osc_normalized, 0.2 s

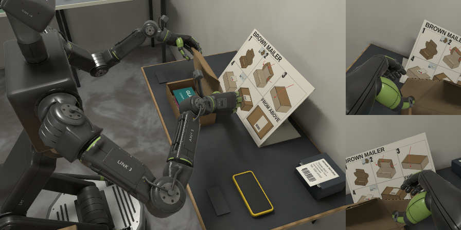R 596 -134 185, 47 68 -57, 86 -49 12, 51, tips 15 14 125, 21 80 125, 4 80 125, -12 81 122, -28 83 109. L 622 174 163, 25 -81 -53, -95 -30 1, 52, tips 15 -13 125, 21 -80 125, 4 -80 126, -13 -81 122, -27 -83 109. Base. Camera 98 -791 897, 28 64 -71, 92 -40 0

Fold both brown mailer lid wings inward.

[0.005, 0.008, -0.077, 0.135, 0.085, -0.041, -0.07, 0.000, 0.000, 0.000, 0.000, 0.000, 0.000, 0.000, 0.000, 0.000, 0.000, 0.000, 0.000, 0.000, 0.000, 0.000, 0.034, -0.126, 0.001, 0.003, 0.004, 0.032, -0.09, 0.000, 0.000, 0.000, 0.000, 0.000, 0.000, 0.000, 0.000, 0.000, 0.000, 0.000, 0.000, 0.000, 0.000, 0.000, 0.000, 0.000, 0.000]
